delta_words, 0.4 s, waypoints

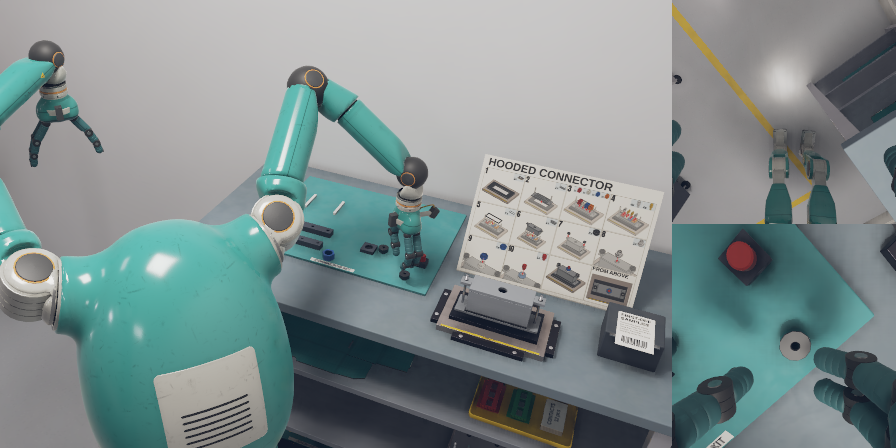R 196 961 1330, -1 100 0, 41 0 -91, 39, tips 0 -29 145, 12 27 146, -12 27 147. L -613 758 1429, 0 100 0, 89 0 46, 126, tips 0 75 145, 12 -74 147, -12 -74 147. Base. Camera 1031, 2 55 84, 100 -4 0

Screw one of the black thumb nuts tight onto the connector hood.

R right 8 down 43 near 4 open 1t500500500m500500500 L right 0
